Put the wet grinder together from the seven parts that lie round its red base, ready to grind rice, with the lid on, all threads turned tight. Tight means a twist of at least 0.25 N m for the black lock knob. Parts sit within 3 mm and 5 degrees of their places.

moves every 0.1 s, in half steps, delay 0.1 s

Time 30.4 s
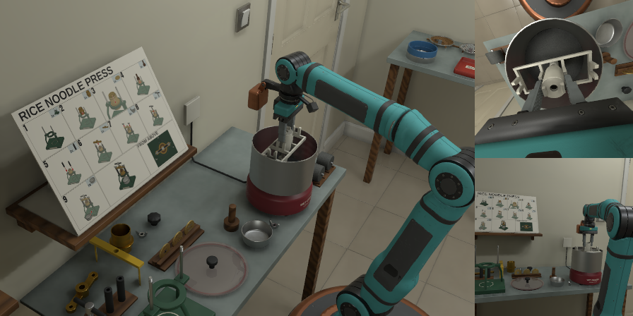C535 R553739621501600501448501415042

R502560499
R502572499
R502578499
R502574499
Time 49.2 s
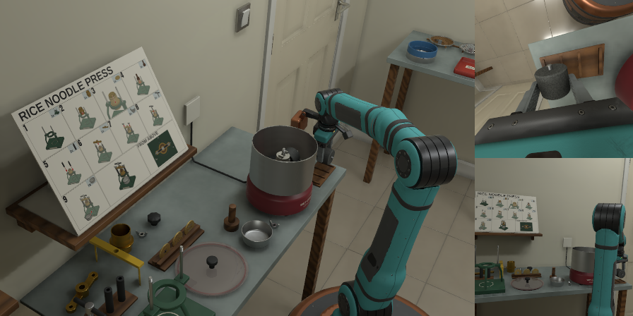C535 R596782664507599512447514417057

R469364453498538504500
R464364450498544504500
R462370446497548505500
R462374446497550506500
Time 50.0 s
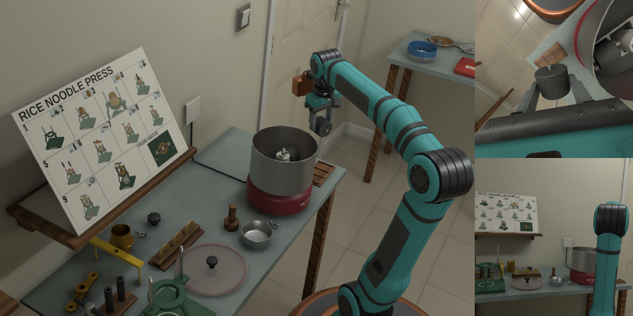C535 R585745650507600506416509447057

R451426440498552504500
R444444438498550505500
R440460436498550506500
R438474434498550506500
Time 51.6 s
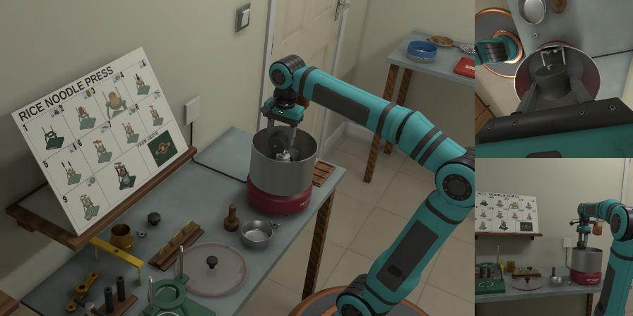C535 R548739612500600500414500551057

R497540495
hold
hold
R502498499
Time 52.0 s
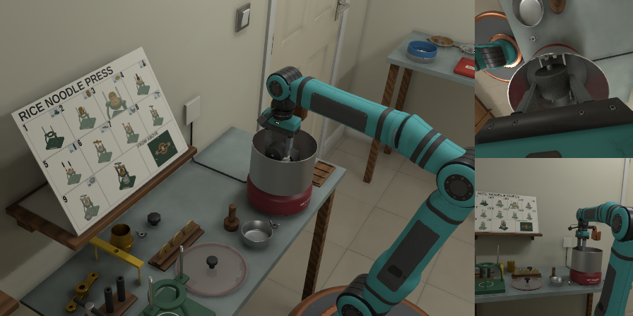C535 R547746611500600500415500552057

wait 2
R502508499
R503522498
R502544496
R502562496501502502500
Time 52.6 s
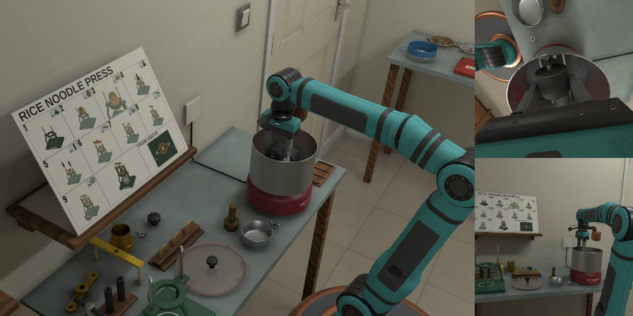C535 R547746611500600500415500552057

R502574499
R502576499
R502564499500500500500
R502548499
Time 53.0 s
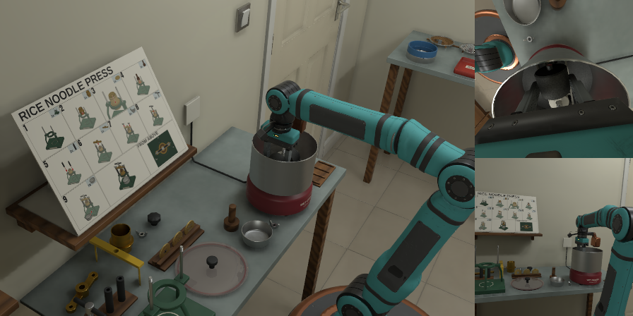C535 R547757611500600500415500553057

R502532499
R502524499
hold
R502506499
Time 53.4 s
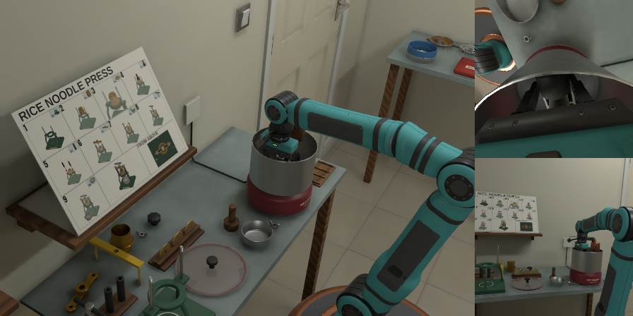C535 R547765611500600500415500553057

hold
hold
hold
hold
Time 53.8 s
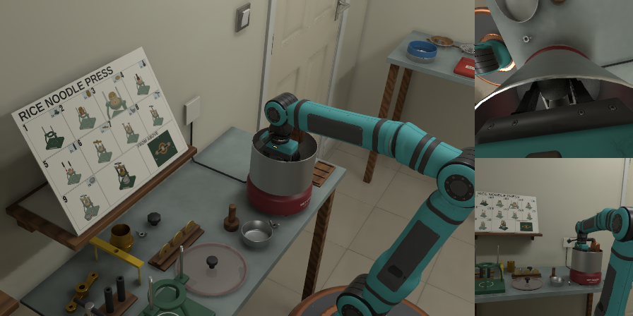C535 R547766611500600500415500553057

hold
R502496499
hold
hold
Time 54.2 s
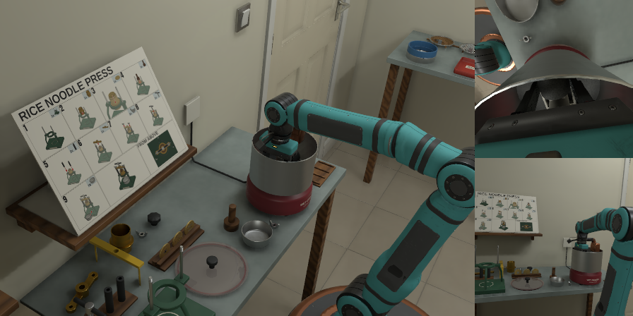C535 R547766611500600500415500553057

hold
R502498499500500500510
R502498499500500500505
hold
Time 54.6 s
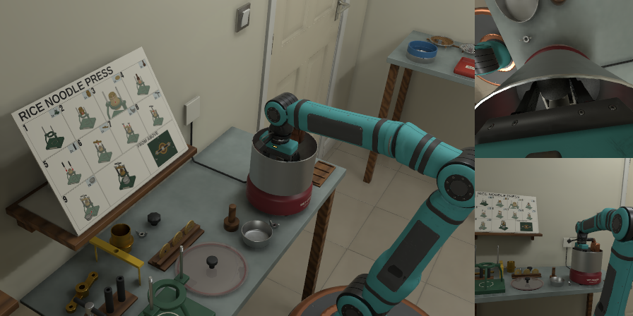C535 R547766611500600500415500553060

hold
hold
hold
hold
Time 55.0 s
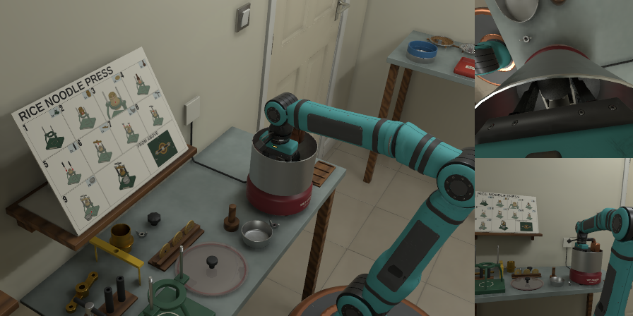C535 R547766611500600500415500553062

hold
hold
hold
hold
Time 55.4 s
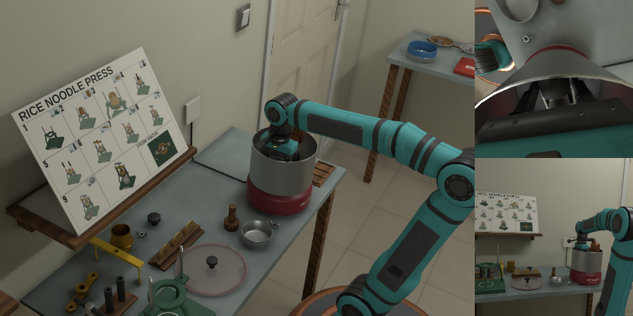C535 R547766611500600500415500553062

hold
R502480499
R502458499
R500420496503496501500
R501390490501492502500
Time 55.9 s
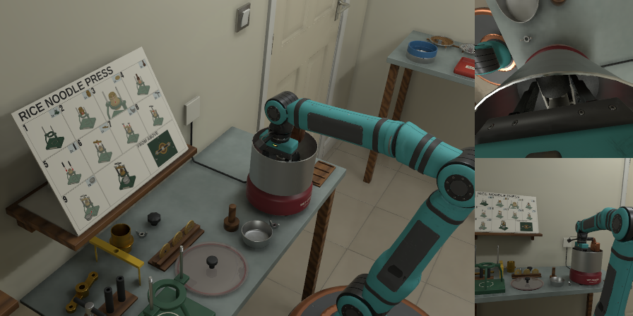C535 R547764611500600500415500553062

R492372476503482505500
R485374463504474507500
R468398440504466507500
R452430421505460509500
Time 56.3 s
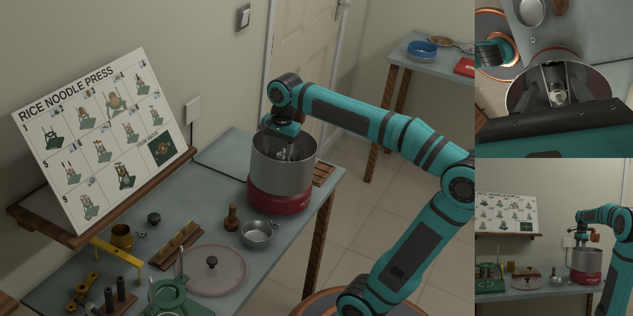C535 R546747608498600501411498546062

R435470402502456510500
R424504391503454512500
R417532384504454511500
R415550382504454514500
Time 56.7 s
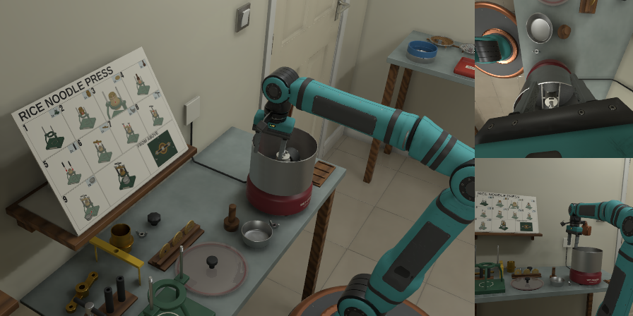C535 R537739595493600503404492525062

R414560382505456513500
R414566384504456514486
R414570388505456514500
R415572389506456514500
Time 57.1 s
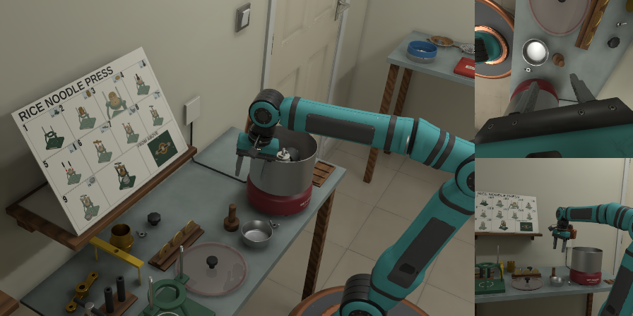C535 R523747577486599504401486501054

R414574389507456512500
R412574389507456513500
R410574390508456512500
R409572393507456512500
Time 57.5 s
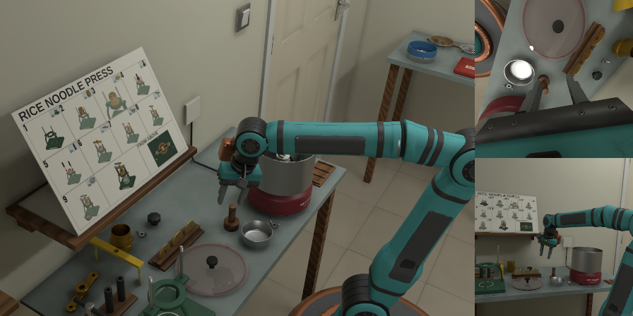C535 R511757562480598504404481480048

R405570395510456509500
R400566397509456510500
R391556401512454508500
R384546408514452508500
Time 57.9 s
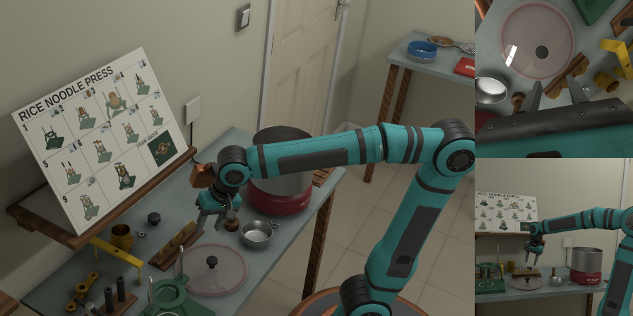C535 R494769543474596503414478454048

R379542414519452507500
R377540420522454507500
R378532433529458506500
R382518449531462505500
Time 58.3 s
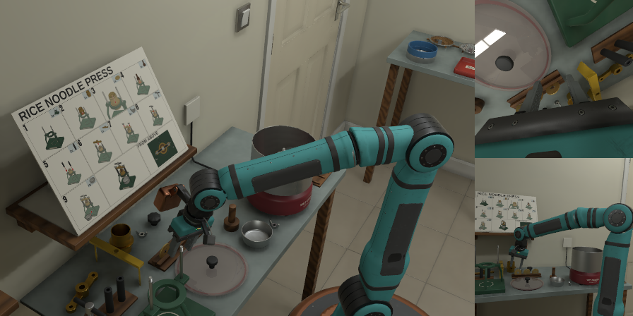C535 R476776530470595505430481432048

R385498472535470506500
R396482491534478504500
R413482506528486504500
R434490513519492504500
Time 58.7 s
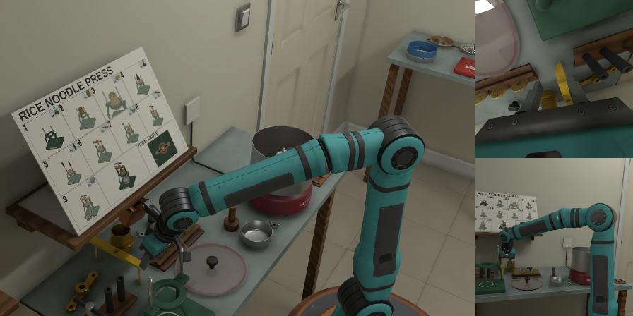C535 R457778523466593516444494417048

R459498514
hold
hold
hold
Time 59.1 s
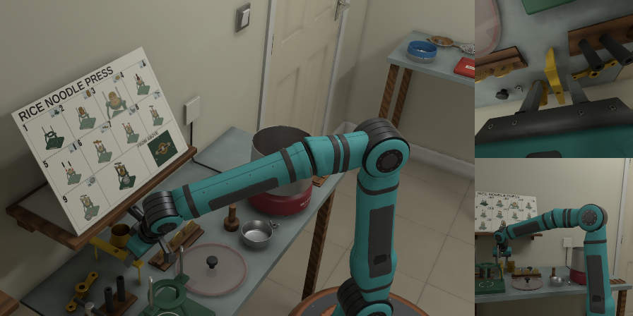C535 R449777525464591523447500415048

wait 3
R504496502
hold
hold
R493504507500498500500
R482512513499498498500
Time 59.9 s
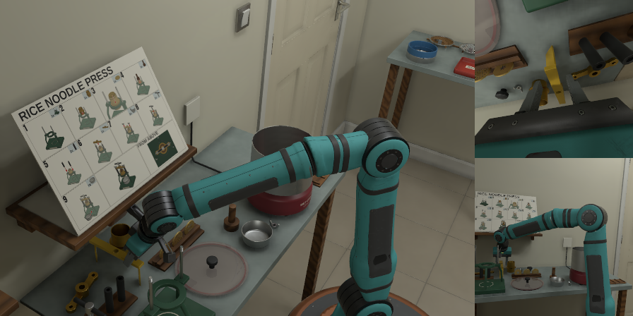C535 R448777525464590523447500415048

R474522519
R470526521
R477524519
R482518516
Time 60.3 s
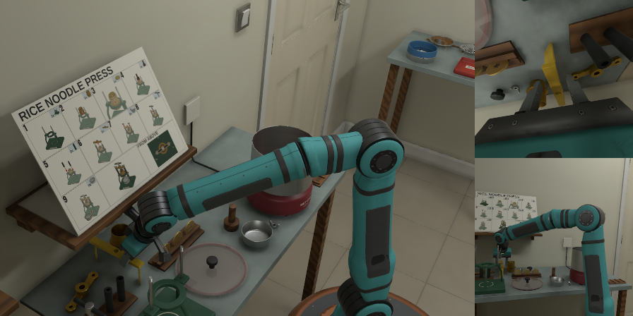C535 R445780528464591522448500415048

R490510511
hold
hold
hold
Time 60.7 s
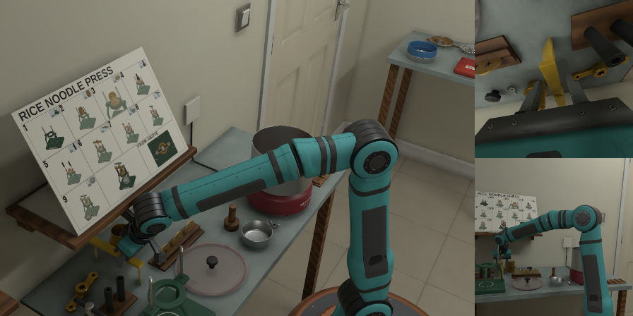C535 R442783530464591522448500415048

R502498499500500500460
R502498499500500500460
R503496501500500500460
R501496502500500500475
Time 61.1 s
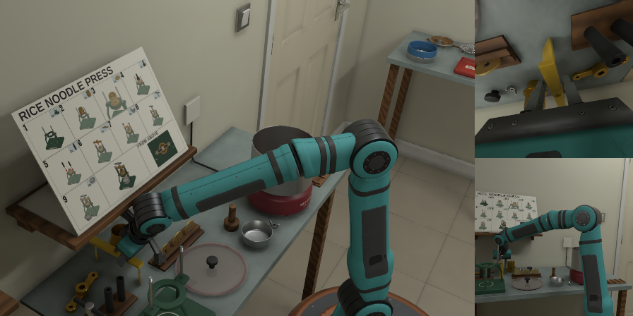C535 R442783530464591522448500415025

hold
hold
hold
hold
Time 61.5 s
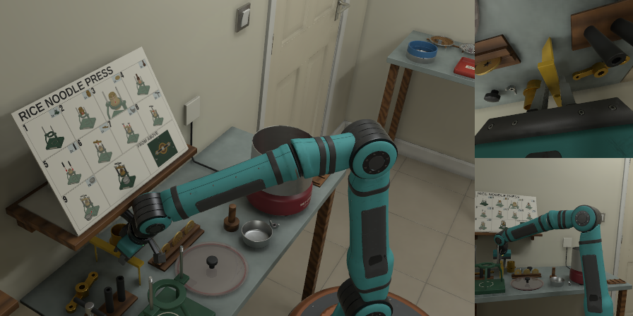C535 R442783530465591522448500415021

R511488495
R524480490499498503500
R546470483496496512500
R567466480490492522500
R584466484486488534500
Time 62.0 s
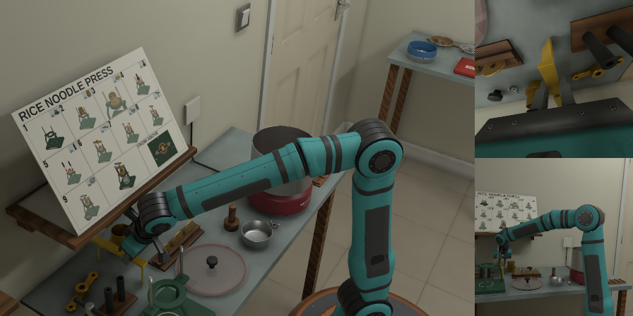C535 R446780528462590521449498414021

R592470490482486541500
R597474500482484545500
R602472509482484546500
R610462523485488541500
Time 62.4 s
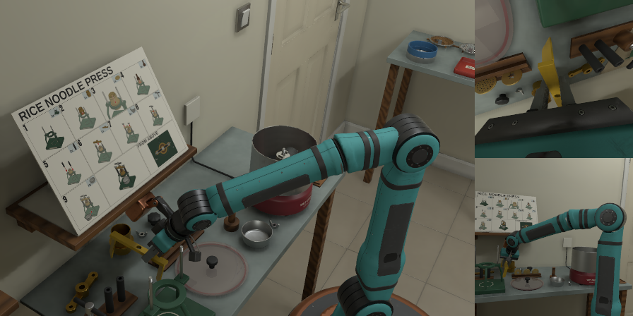C535 R460776526442581509458480412021

R617448539488492532500
R617434555494496516500
R612424570500502500500
R604418582505506485500
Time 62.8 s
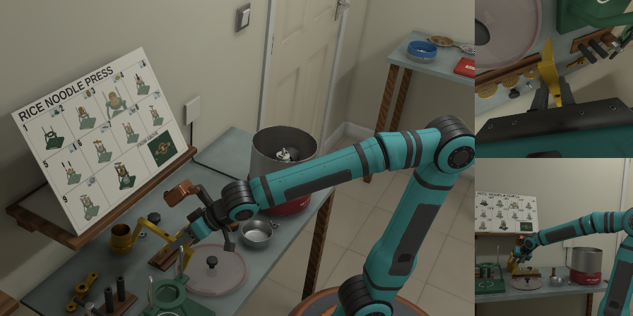C535 R477768533429571502466468411021

R601418590506508476500
R601426595507508474500
R605434599507508475500
R607440601507508477500
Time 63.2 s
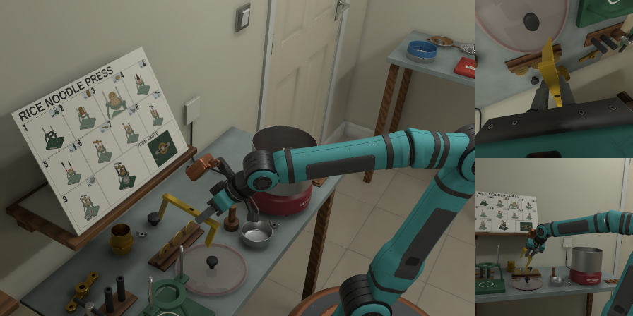C535 R493756547438578506460474412021

R605440603506506480500
R602436601506506479500
R600430602505506479500
R598426600505506479500
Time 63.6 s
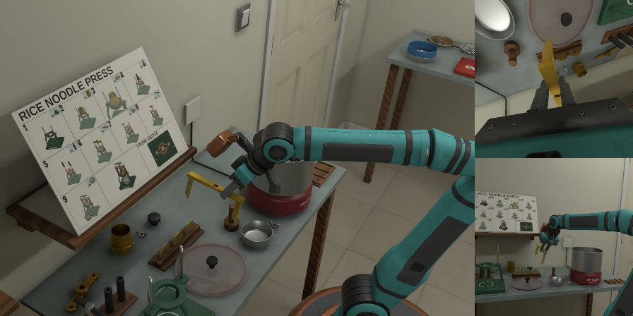C535 R509747563447584510455481413021

R597422598506506481500
R596420598507506483500
R597420597506506485500
R597422599507504487500
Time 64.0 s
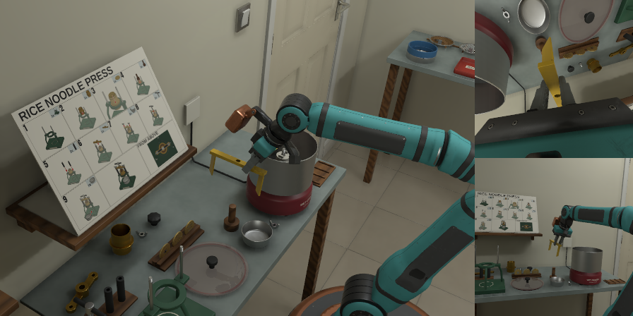C535 R524735578455588513451488414021

R599428600506504490500
R597434603507504492500
R597442606507504491500
R596454606509502492500
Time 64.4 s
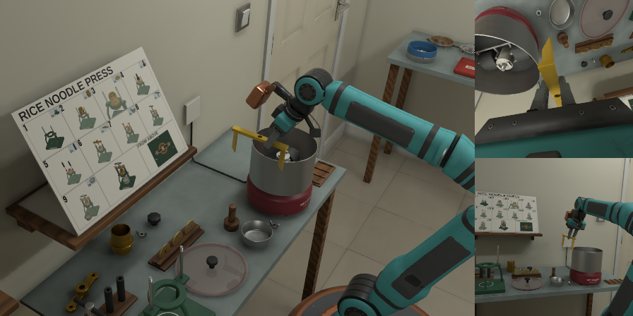C535 R540725594459590516449492414021

R594464607509502492500
R588484599509502495500
R578504591507502496500
R559524570505502497500
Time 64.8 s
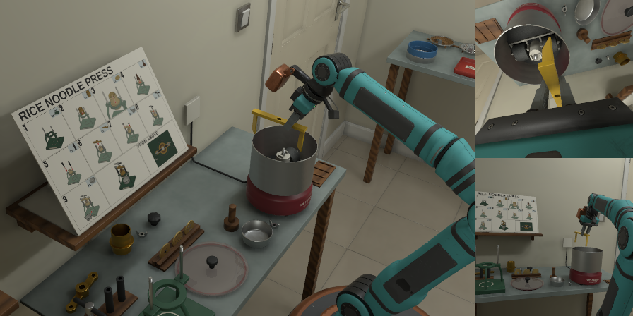C535 R552720608462590520448497415021

R538538547
R520536525
hold
R505508504502500499500
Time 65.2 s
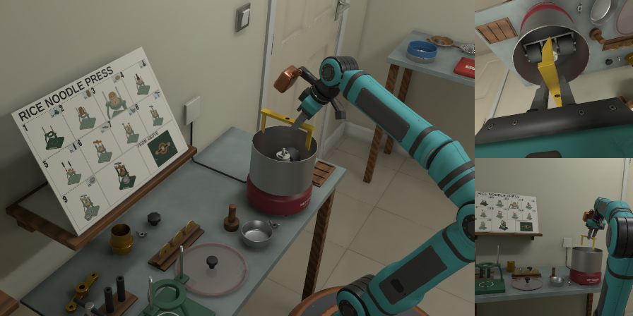C535 R560725617463590522447499415021

hold
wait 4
R499500498
hold
hold
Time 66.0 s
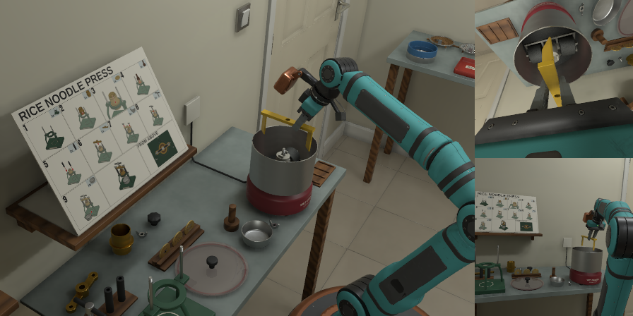C535 R560726617464590523447500415021

hold
R503510501
R503524501501500497500
R503542501
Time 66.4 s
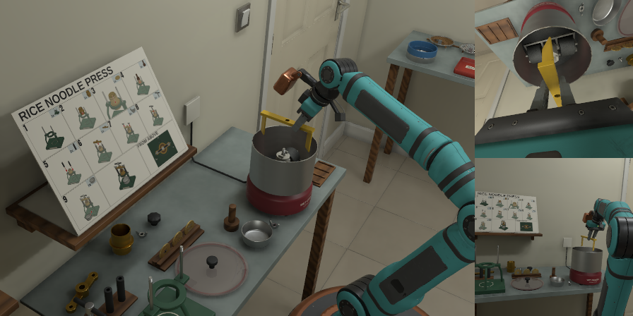C535 R560727617464590522448500415021

R503558501
R503572501
R503584501
R502584499
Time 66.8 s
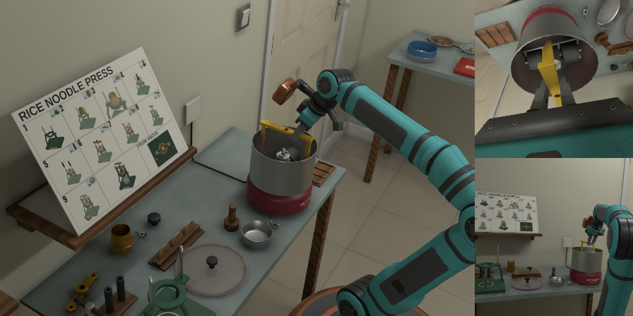C535 R560736617465591523448501415021

R502580499
R502566499
R503554501
R503542501
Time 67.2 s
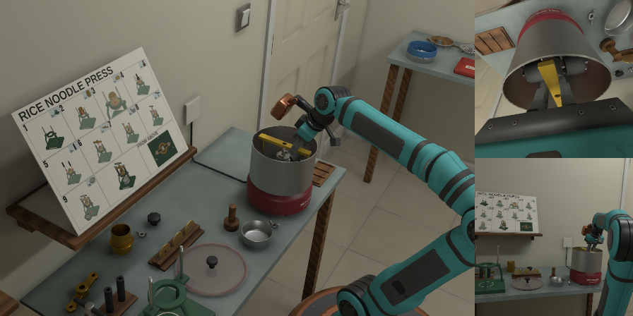C535 R560749617465591523448501415021

R502536499
R502530499
R500524500
R500516500
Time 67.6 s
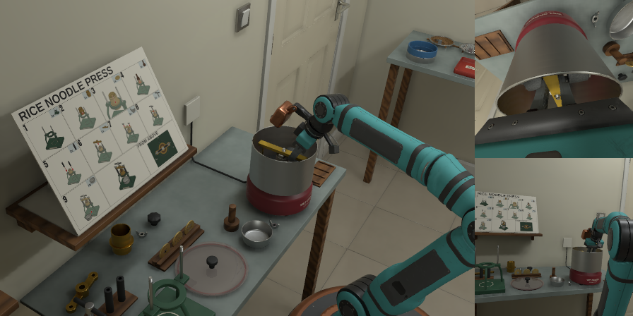C535 R560755617465591523447501415021

hold
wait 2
R500498500
hold
hold
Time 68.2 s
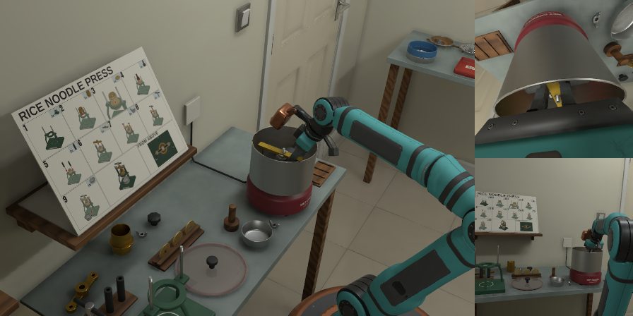C535 R560756617464591523447501415021

hold
R503498501500500500515
hold
hold
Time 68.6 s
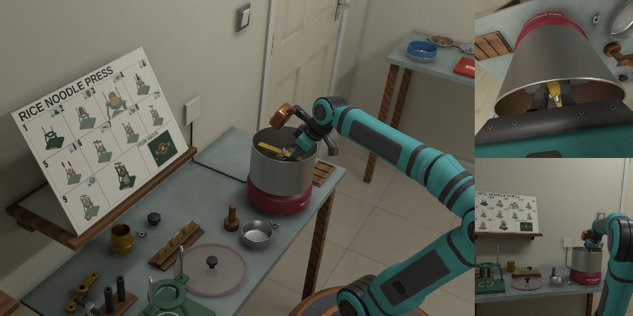C535 R560756617465591523448501415024

hold
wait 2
R500484500
R499466498
R488442496500498500500
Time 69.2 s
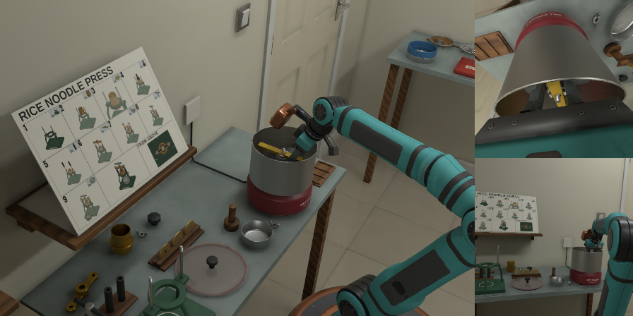C535 R560756617465591523447501415036

R472428489500494500500
R440424483499488498500
R412430474499482498500
R388442466497476499500
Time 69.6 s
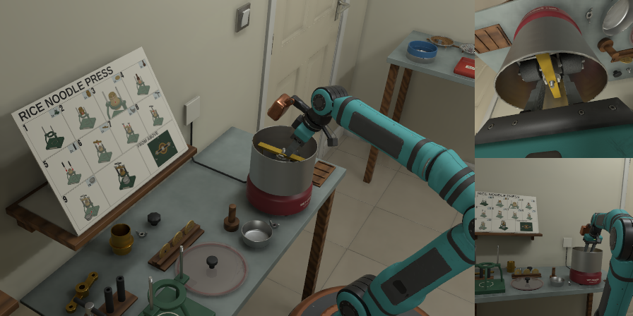C535 R556746616465591522450501414036

R373456460497472499500
R365474459496470500500
R362494458496468500500
R365522461494468500500
